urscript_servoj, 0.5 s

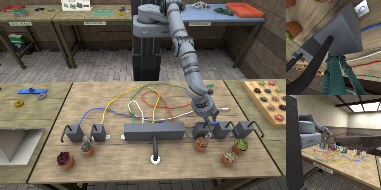R joints -48 42 104 14 -124 -77 -172, 641 320 39, -3 51 -86, 8 -86 -51, 27. Torso joints 913. Base. Camera 1082 -66 719, -69 2 -72, 3 100 0
servoj([-0.8415, 0.7316, 1.8159, 0.2359, -2.1679, -1.3492, -3.0058])
rq_move(202)
set_torso([0.913])
set_base([0.000, 0.000, 0.0000])

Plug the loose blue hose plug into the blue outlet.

servoj([-0.6959, 0.5179, 1.8495, 0.2392, -2.1701, -1.2938, -3.0080])
rq_move(199)
set_base([0.000, 0.000, 0.0008])
